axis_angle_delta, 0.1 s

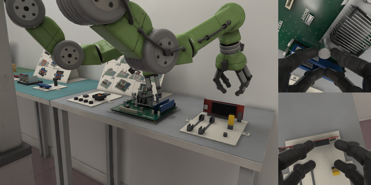R 569 -337 1020, 42 -7 -90, -17 -99 0, 30, tips 18 -23 147, 18 23 147, -18 23 147, -18 -23 147. L 521 -45 956, 11 -18 -98, 85 53 0, 15, tips 18 15 146, 18 -16 146, -18 -6 146, -18 6 146. Base. Camera -232 -488 1192, 79 56 -25, 58 -82 1

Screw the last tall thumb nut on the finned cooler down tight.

right position: 0.0 0.0 0.0; gripper: 3.0; thumb: 0.0 -0.1 0.0; index: 0.0 0.1 0.0; middle: 0.0 0.0 0.0; ring: 0.0 0.0 0.0
left position: 0.0 0.0 0.0; gripper: 0.0; thumb: 0.0 -4.0 -3.0; index: 0.0 5.4 -4.7; middle: 0.0 5.0 -5.2; ring: 0.0 -4.9 -5.1
base: 0.0 0.0 0.0
